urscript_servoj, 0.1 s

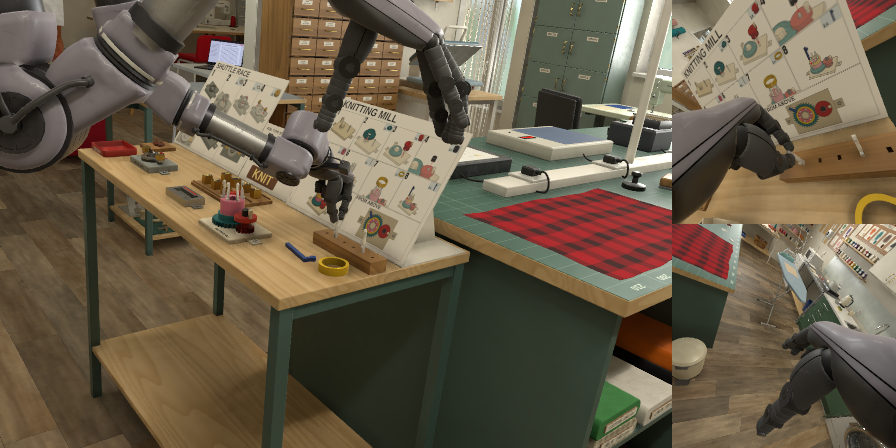R joints 5 3 135 3 -102 3, 429 -279 389, 1 0 -100, 100 -1 1, 96, tips 15 -12 123, 26 105 124, 5 106 125, -16 106 122, -40 102 103. L joints 7 0 59 -49 -48 82, 488 359 76, 7 11 -99, -59 -80 -13, 0, tips 15 -36 124, 21 -53 125, 5 -43 71, -11 -40 63, -27 -38 57. Torso joints 742. Base. Camera 302 -865 496, 14 93 -33, 99 -12 9
servoj([0.0822, 0.0570, 2.3591, 0.0461, -1.7839, 0.0450]) # right
rq_move(0) # right
set_thumb([0.015, -0.012, 0.123]) # right
set_index([0.026, 0.105, 0.124]) # right
set_middle([0.005, 0.106, 0.125]) # right
set_ring([-0.016, 0.106, 0.122]) # right
set_little([-0.040, 0.102, 0.103]) # right
servoj([0.1181, 0.0012, 1.0351, -0.8582, -0.8390, 1.4256]) # left
rq_move(255) # left
set_thumb([0.015, -0.036, 0.124]) # left
set_index([0.021, -0.053, 0.125]) # left
set_middle([0.005, -0.043, 0.071]) # left
set_ring([-0.011, -0.040, 0.063]) # left
set_little([-0.027, -0.038, 0.057]) # left
set_torso([0.742])
set_base([0.000, 0.000, 0.0000])

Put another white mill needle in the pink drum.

servoj([0.1016, -0.0023, 1.1117, -0.8240, -0.8802, 1.3682]) # left
set_thumb([0.016, -0.038, 0.123]) # left
set_index([0.021, -0.051, 0.125]) # left
set_middle([0.005, -0.043, 0.072]) # left
set_ring([-0.011, -0.040, 0.064]) # left
set_base([0.000, 0.000, -0.0003])
